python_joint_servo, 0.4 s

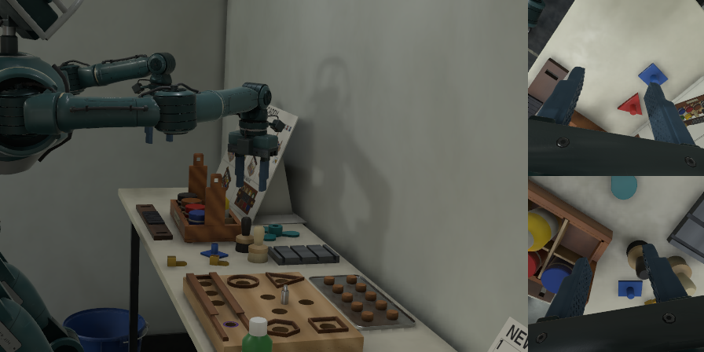R joints 94 20 -91 66 -87 90 3, 574 -115 144, 1 1 -100, 68 -73 0, 52. L joints 84 66 -71 105 91 -103 -23, 431 337 175, -1 0 -100, 88 47 -1, 61. Torso joints 348. Base. Camera 28 -1975 574, 29 93 -21, 96 -29 5
right.servo_j([1.639, 0.353, -1.596, 1.149, -1.511, 1.578, 0.050])
right.gripper.move(0.052)
left.servo_j([1.460, 1.154, -1.242, 1.840, 1.592, -1.805, -0.402])
left.gripper.move(0.061)
torso.move(0.348)
base.move(0.000, 0.000, 0.000)

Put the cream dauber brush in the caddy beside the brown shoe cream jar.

right.servo_j([1.615, 0.571, -1.602, 1.227, -1.533, 1.560, -0.111])
